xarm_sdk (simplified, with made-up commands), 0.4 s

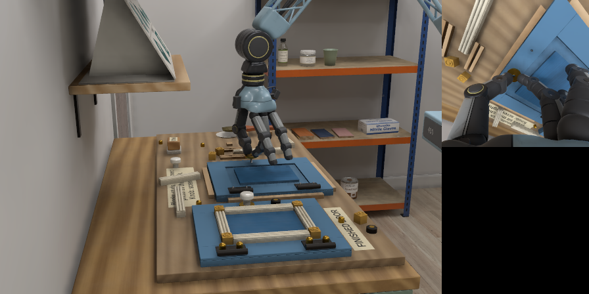R 653 -69 79, 1 0 -100, -64 77 -1, 8, tips 0 -17 176, 30 105 171, 0 14 178, -30 107 170. Base. Camera 743 1292 507, 0 -95 -30, -100 1 -1
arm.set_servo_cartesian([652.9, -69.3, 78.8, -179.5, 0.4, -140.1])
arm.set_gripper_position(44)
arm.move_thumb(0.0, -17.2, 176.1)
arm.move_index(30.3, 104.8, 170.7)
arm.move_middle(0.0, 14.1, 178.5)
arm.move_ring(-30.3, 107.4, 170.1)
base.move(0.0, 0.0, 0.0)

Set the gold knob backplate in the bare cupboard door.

arm.set_servo_cartesian([653.5, -67.9, 70.9, -179.5, 0.4, -140.1])
arm.set_gripper_position(0)
arm.move_thumb(0.0, -13.0, 174.4)
arm.move_index(30.3, 105.4, 170.8)
arm.move_middle(0.0, 7.8, 176.2)
arm.move_ring(-30.3, 107.3, 170.2)
base.move(-0.1, 0.0, 0.0)
